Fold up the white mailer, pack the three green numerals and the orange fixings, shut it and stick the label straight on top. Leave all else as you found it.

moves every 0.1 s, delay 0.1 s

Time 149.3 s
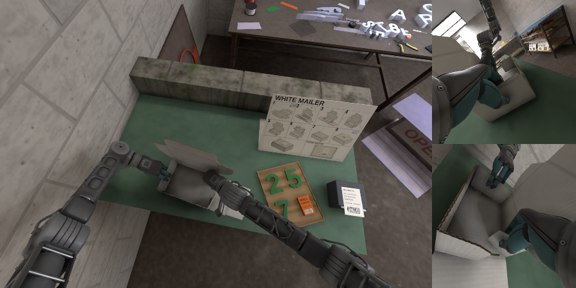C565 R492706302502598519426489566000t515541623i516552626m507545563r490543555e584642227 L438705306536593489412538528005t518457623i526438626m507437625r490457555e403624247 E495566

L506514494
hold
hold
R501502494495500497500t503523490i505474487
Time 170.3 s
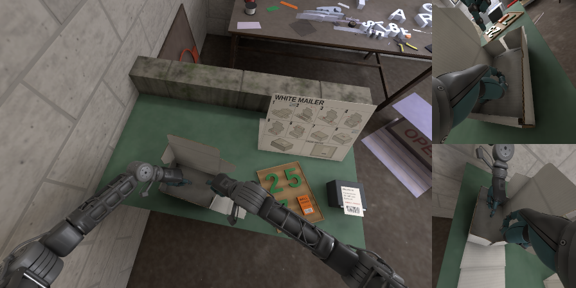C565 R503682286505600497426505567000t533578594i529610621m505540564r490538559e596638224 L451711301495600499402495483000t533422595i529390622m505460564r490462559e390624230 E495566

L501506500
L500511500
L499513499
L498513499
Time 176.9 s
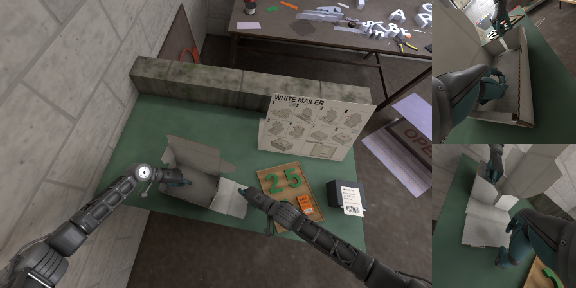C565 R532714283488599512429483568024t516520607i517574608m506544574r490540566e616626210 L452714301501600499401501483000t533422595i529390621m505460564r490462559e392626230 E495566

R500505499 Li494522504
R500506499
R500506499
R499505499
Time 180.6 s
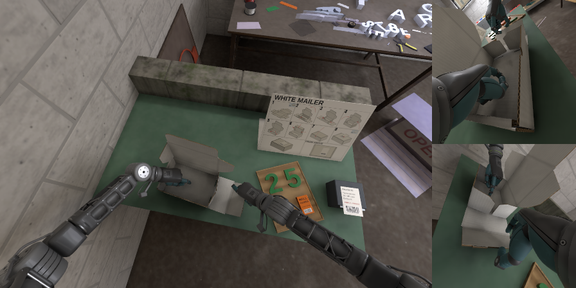C565 R525705286492599507428490569025t517519606i517574608m506544574r490540566e613628212 L451714302501600500402501483000t533422595i528393623m505460564r490462559e391626230 E495566

R477493506496500496500 Li499508502
R478498506496501496500t503506499
R480503505496501496500
R484507503496501497500t502504500
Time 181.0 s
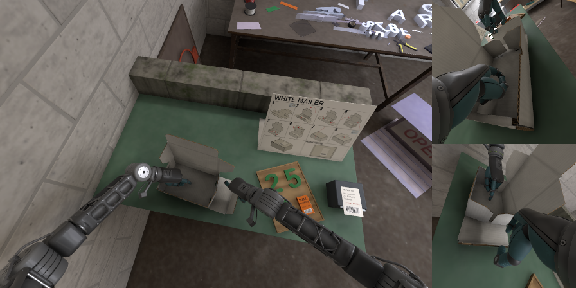C565 R518700288498600501428498569023t519521605i517574608m506544574r490540566e608632217 L451714302500600500402500483000t533422595i528392622m505460564r490462559e391626230 E495566

R488510503497500497500 Li498509503
R493511500t500500502 Li498509503
R499509498499500498500t499496503 Li498509503
Rt498497502
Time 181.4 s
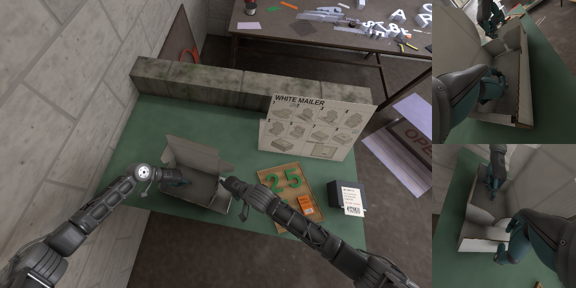C565 R513703289502600497428504569021t520523606i517574608m506544574r490540566e602636220 L451714301500600500402500483000t533422595i528390621m505460564r490462559e392626230 E495566

R501500500t498497501
Rt498498500
Rt498499500 L499513495
hold
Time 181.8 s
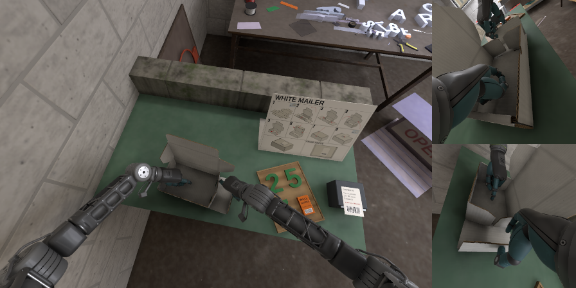C565 R513702289502600497428503569024t517520607i517574608m506544574r490540566e602636220 L451714302500600500402500483000t533422595i529390621m505460564r490462559e392626230 E495566

Ri500496500 Li499510503
R502501499501499500500i500495500
R504502498501497500500i501495500
R505503497501495500500t500501499i501495500
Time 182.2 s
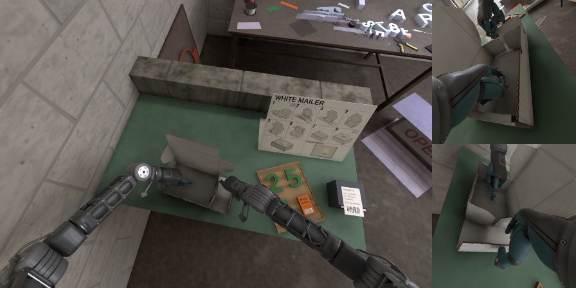C565 R514703289502600498427503568022t517520607i517569608m506544574r490540566e602636221 L451714302500600500402500483000t533422595i529390621m505460564r490462559e392626230 E495566

R504503496500494500500i501495500
R503502496500494500500i500495500
R502502496500495500500i500495500 Li498509504
R503502496500495500500i500495500
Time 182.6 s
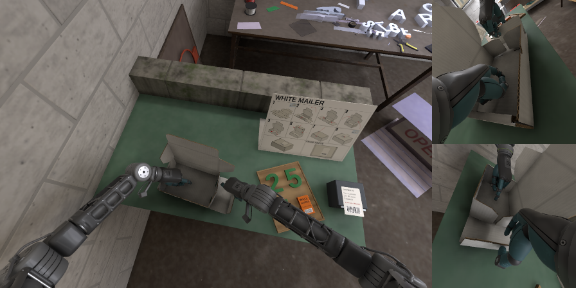C565 R515704288502600499422502562018t516520606i518563608m506544574r490540566e605634222 L451714302500600500402500482000t533422595i529390621m505460564r490462559e392626230 E495566

R502502496500494501500i501495500
R503502496500494501500i501495500 Li498508503
R503502496500495501500i501495500
R503502496501495501500i500495500 Li497508503
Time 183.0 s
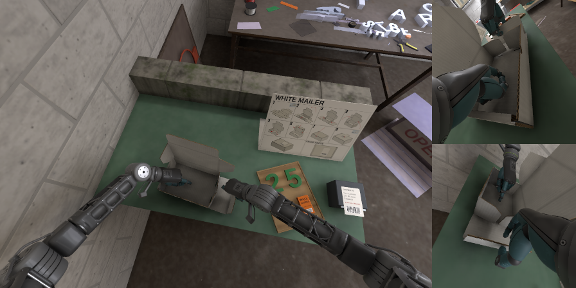C565 R515704287501600499417501556015t516520606i519558608m506544574r490540566e607632224 L451714302500600500402500483000t533422595i529390622m505460564r490462559e392626230 E495566

R502502496501495500500i500495499
R503502496500494500500t500502500i500499499
R503502497500494501500t500507499i501496497m500500498r500500498 Li498510503
R503499498t501512497i502491494m500500497r500500497
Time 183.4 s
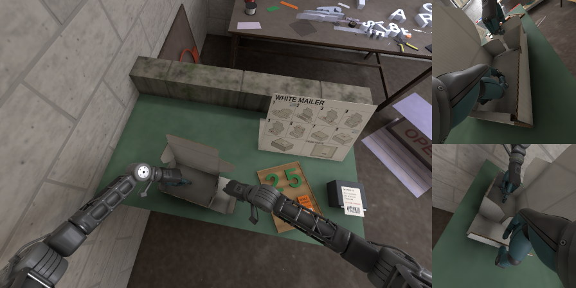C565 R516705286500600501412499548011t516523606i519553607m506544573r490540566e610630227 L451714302500600500402500483000t533422595i529390622m505460564r490462559e392626230 E495566

R501496498500499500500t502516495i503487491m500500497r500500497 Li498510502
R499491499t501511496i502491494m500500497r500500497 Li498508502
R497485500t502517493i502489495m500500497r500500497 Li498509502
R494481501m500500497r500500497
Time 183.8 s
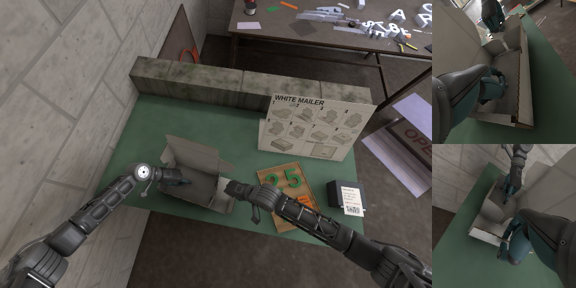C565 R515701286500600501412499547000t517532607i520547604m507544569r490541562e610629227 L451714302500600500402500483000t533422595i529390621m505460564r490462559e392626230 E495566

R493479502i503486491m500500497r500500497
R491478503t503514490i503486489m500500497 Li498511503
R488478504i504485488m500500497r500501497
R484480505 Li498512503
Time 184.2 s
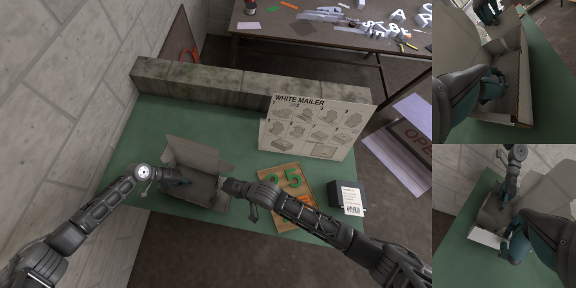C565 R511693287499600501412499547000t516533608i520547606m507544565r490542559e609630229 L451714302500600500402500483000t533422595i529390620m505460564r490462559e392626230 E495566

R482482506i503486488m500501498r500501497
R481486506
R480489506
R480493506t503513490i504485487r500501499 Li498511504
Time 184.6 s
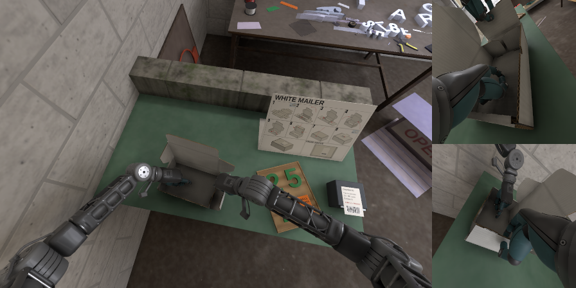C565 R503687290500600501412499547000t516533608i520547606m507545563r490543556e603633233 L451714302500600500402500482000t533422595i529391620m505460564r490462559e392626230 E495566

R482496506
R484498505
R486500505 Li498512504
R491501503
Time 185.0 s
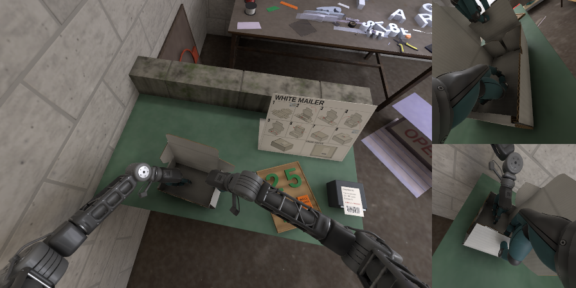C565 R496685292500600500412500547000t516533608i520548607m507545563r490544555e596636236 L451714302500600500402500482000t533422595i529390621m505460564r490462559e392626230 E495566

Li498512504
hold
hold
R505504498t503511493i504486488m500500499 Li498511504
R509506496t501505497i501493495
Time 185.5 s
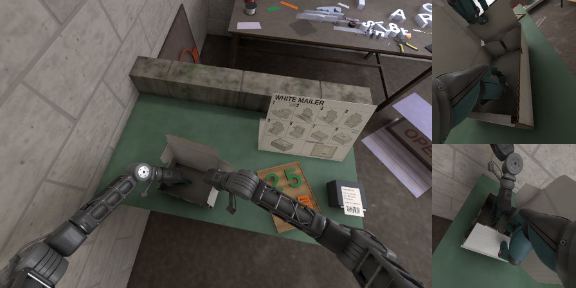C565 R495685292500600500412500547000t516533608i520548607m507545563r490544555e595636237 L451714302500600500402500483000t533422595i529391621m505460564r490462559e392626230 E495566

R515506494t500499500i500501500m500500501
R519505493t500497500i499502501m500500501
R522504492t500494501i499504501
R524504491t499486498i497519500m500499503r500498504 Li497511504
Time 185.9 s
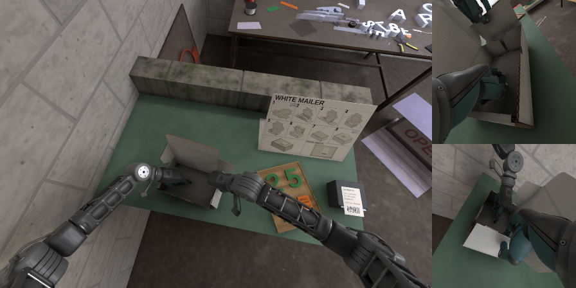C565 R499686291500600501412500547000t516532608i520549608m507545564r490544555e599635234 L451714302500600500402500483000t533422595i529390622m505460564r490462559e392626230 E495566

R523502491t497480500i497522499m500500504r500499505
R521498492t500487501i498518499m500500506r500499505
R520489493t500495501m500500506r500499505
R519484493t502503499m500500505r500499505
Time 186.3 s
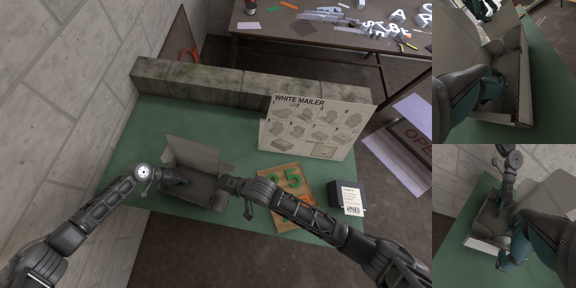C565 R509686288500600501412499548031t515513609i517572608m507544569r490542561e610629230 L451714302500600500402500483000t533422595i529390622m505460564r490462559e392626230 E495566

R513488495t501506498m500499504r500499504
Rt501506498
Li498511503
hold
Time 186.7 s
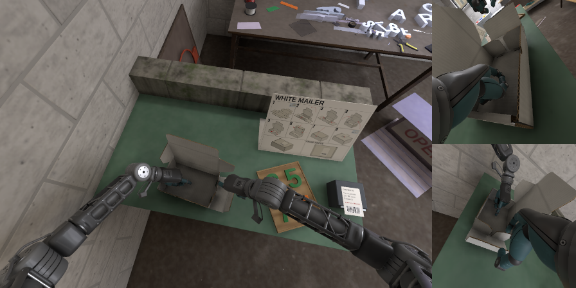C565 R513682286500600501412499548026t516518607i517574608m507543574r490541565e613627229 L451714302500600500402500483000t533422595i529390622m505460564r490462559e392626230 E495566

R501500499
Li498509502
R502500499
hold
Li498510503
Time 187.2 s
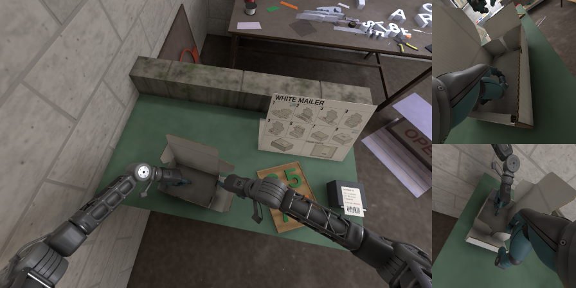C565 R513682286500600501412499548024t516519606i517574608m507543574r490541566e613627230 L451714302500600500402500483000t533422595i529390621m505460564r490462559e392626230 E495566

hold
Li498511503
hold
Rt500500501i500501502m499500501 Li498511504
Rt502496508i500507510m499501511
Rt502486516i501519517m498515535
Rt500475515i504526513m499537546
Rt499475508i507521505m501557535
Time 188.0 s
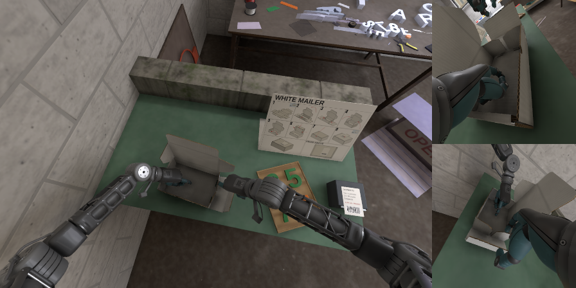C565 R513682286500600501412499548045t518510620i517590623m505550601r490541566e613627230 L451714302500600500402500483000t533422595i529390621m505460564r490462559e392626230 E495566

Rt499484501m502546515
Rt498493498i503503499m501527501
Rt498497499
Rm500503499
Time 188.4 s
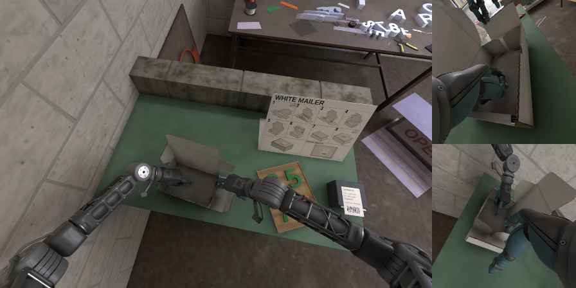C565 R513682286500600501412499548096t517489623i523604625m506603626r490541566e613627230 L451714302500600500402500483000t533422595i529390621m505460564r490462559e392626230 E495566

hold
hold
hold
R509496494499507501500t500515502i501492500m500490500 Li498512504
R516491489499514502500t500517502i501490500m500487500
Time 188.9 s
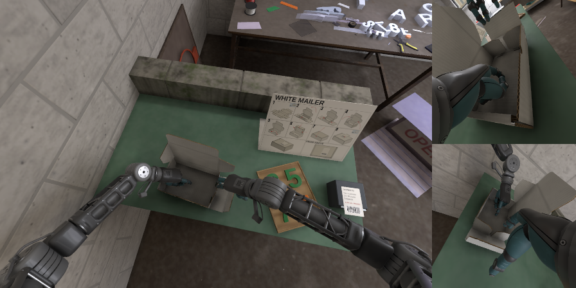C565 R514681286499600500414499550096t515491624i523601626m506603625r490541566e614627228 L451714302500600500402500483000t533422595i529390621m505460564r490462559e392626230 E495566

R520490485499518502500t500514500i500490499m500488500
R520491487500518502500t500510499i500490499m500488500
R522497486499518502500t500510500i500488500m500488500
R524504485499518503500t500507500i500494500m500494500
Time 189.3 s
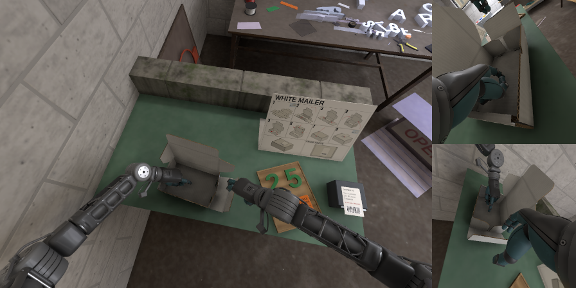C565 R522678281496600500430497571061t515509624i524585625m506586625r490541566e619623216 L451714302500600500402500483000t533422595i529390622m505460564r490462559e392626230 E495566

R523514485499517505500i500495500m500495500 Li497511503
R521521487499517506500t500503500i500498500m500498500
R515527490500516508500t501513499i500493500m500493499r500500498
R506530493500515509500t500504500i500497500m500498500r501500500
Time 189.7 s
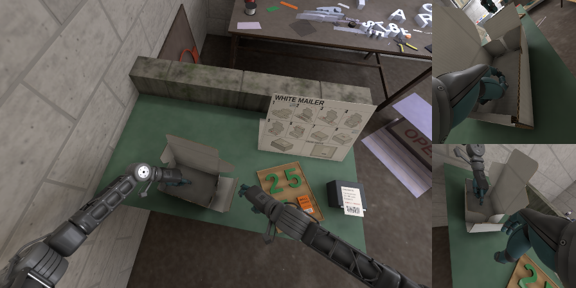C565 R530684276488599500447494585052t515514624i524580625m506582625r490541566e621620205 L451714302501600500402500483000t533422595i529391622m505460564r490462559e392626230 E495566

R496535496501513510500t500496500i500501500r500500501
R487535500503510511500
R478525501505503511500
R472511503508496509500
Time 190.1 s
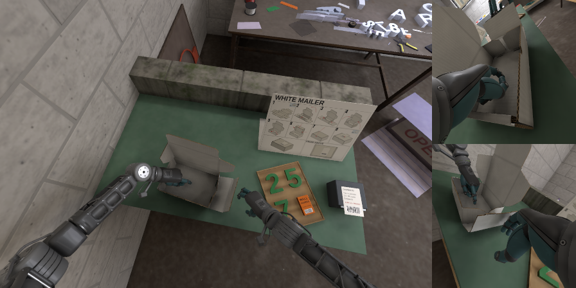C565 R525699276472596506463483591051t515514624i524580625m506580625r490541566e610627191 L451714302500600500402500483000t533422595i528390621m505460564r490462559e392626230 E495566

R472498505508489504500
R475492506506486500500
R480490507505484498500
R480493506505484499500 Li498511504
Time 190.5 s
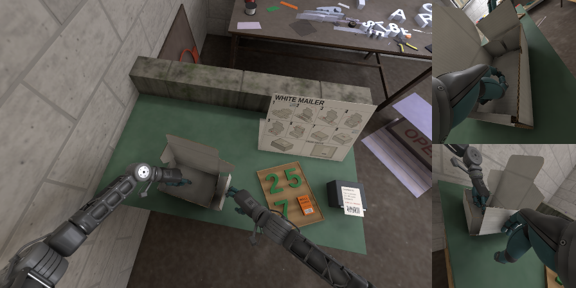C565 R514696279468594510448473581052t515513624i523579625m506580625r490541566e610629201 L451714302500600500402500483000t533422595i529390621m505460564r490462559e392626230 E495566

R480495506505485499500
R479496506504486498500i501502500
R479497506504486498500
R480497507504486499500
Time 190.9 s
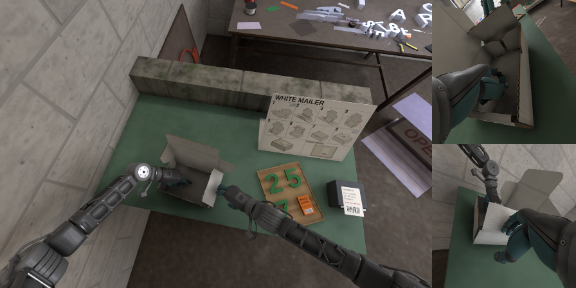C565 R504694282468594511432469566052t515513624i524579625m506580625r490541566e612629217 L451714302500600500402500483000t533422595i529390622m505460564r490462559e392626230 E495566

R481495508504486499500i501502501 Li498510503
R483492510504487498500
R484492510504487498500i500505501
R485495510504486498500 Li498510503
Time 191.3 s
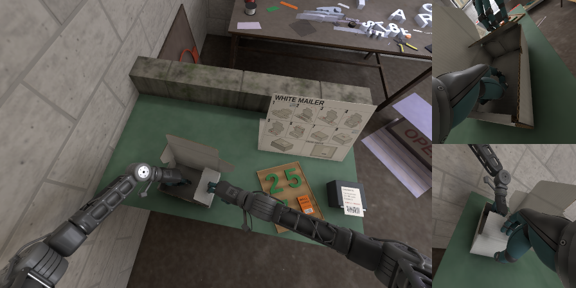C565 R496691286468594510420467550052t515513624i524580626m506580625r490541566e611627234 L451714302500600500402500483000t533422595i529390621m505460564r490462559e392626230 E495566

R486501510504486499500
R487507510504487499500
R493513506503492499500m500501500
R498517503502497498500i500499499
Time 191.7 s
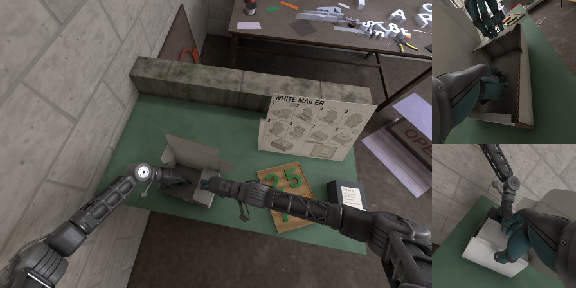C565 R491693290467594511412466533053t515513624i524582626m506580625r490541566e608623249 L451714302500600500402500483000t533422595i529390621m505460564r490462559e392626230 E495566

R499517499499500496500i500498499
R497512500498500493500
R497509501497500491500 Li498511503
R497508500497500491500m501500501
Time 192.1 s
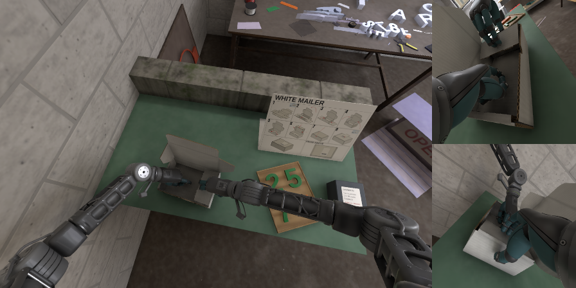C565 R490698290475596509409474533053t515513624i524580625m506581625r490541566e604625252 L451714302500600500402500483000t533422595i529390621m505460564r490462559e392626230 E495566

R500506499497500494500
hold
hold
R501501499
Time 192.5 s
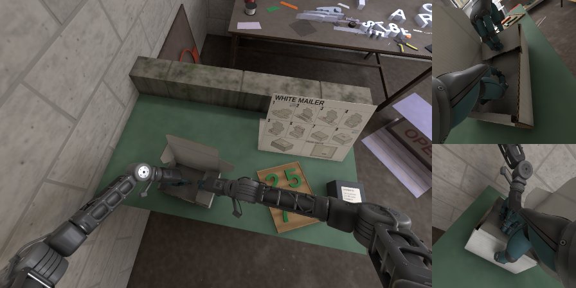C565 R490700290480598506408479534053t515513624i524580625m507581626r490541566e602625253 L451714302500600500402500483000t533422595i529390621m505460564r490462559e392626230 E495566

Rm499499500
R501500499t500505500i500495500
R504500499501501500500
R506499499501501501500t499500500i500495500
R506500498501501502500t500506500i500498500m500496499
